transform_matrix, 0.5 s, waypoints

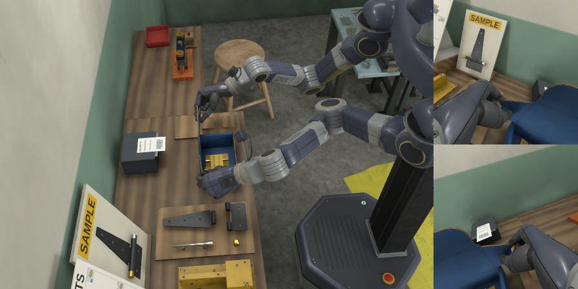R 629 -112 119, 43 63 -65, 82 -57 -1, 0, tips 14 41 124, 16 54 125, 6 43 68, -10 40 60, -20 39 55. L 629 118 119, 43 -63 -64, -82 -57 0, 0, tips 15 -40 124, 17 -54 125, 6 -44 68, -10 -40 60, -21 -40 54. Base. Camera 574 840 1102, 1 -65 -76, -100 5 -5
right matrix: 0.373 0.820 0.434 0.629 0.528 -0.572 0.628 -0.112 0.763 -0.005 -0.646 0.119; gripper: 0.000; thumb: 0.014 0.041 0.124; index: 0.016 0.054 0.125; middle: 0.006 0.043 0.068; ring: -0.010 0.040 0.060; little: -0.020 0.039 0.055
left matrix: 0.367 -0.824 0.431 0.629 -0.530 -0.566 -0.631 0.118 0.764 0.003 -0.645 0.119; gripper: 0.000; thumb: 0.015 -0.040 0.124; index: 0.017 -0.054 0.125; middle: 0.006 -0.044 0.068; ring: -0.010 -0.040 0.060; little: -0.021 -0.040 0.054
base: 0.000 0.000 0.000

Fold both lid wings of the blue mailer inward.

right matrix: 0.525 0.579 0.624 0.607 0.371 -0.815 0.444 -0.098 0.766 -0.002 -0.643 0.118; thumb: 0.017 0.053 0.120; index: 0.018 0.042 0.121; middle: 0.007 0.043 0.063; ring: -0.009 0.041 0.057; little: -0.021 0.040 0.051
left matrix: 0.524 -0.582 0.622 0.606 -0.374 -0.813 -0.445 0.105 0.765 0.001 -0.644 0.118; thumb: 0.017 -0.051 0.120; index: 0.018 -0.042 0.120; middle: 0.006 -0.044 0.063; ring: -0.010 -0.041 0.057; little: -0.021 -0.040 0.051
